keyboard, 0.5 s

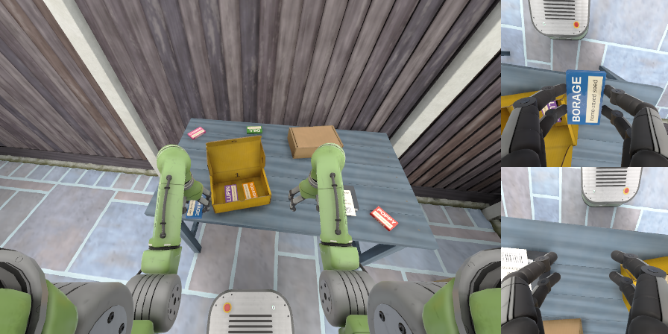R 205 638 325, 0 100 0, -100 0 -1, 80, tips 18 -48 146, 18 48 146, -18 48 147, -18 -48 147. L -200 636 319, 0 100 0, -100 0 -1, 51, tips 18 34 147, 18 -33 146, -18 -33 146, -18 33 147. Base. Head 0 52. Camera 1557, 0 79 61, 100 0 0

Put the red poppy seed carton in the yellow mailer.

R> d128 f8 q13 z4 thumb 0 -1 0 index 0 1 0 middle 0 2 0 ring 0 -2 0 L> x15
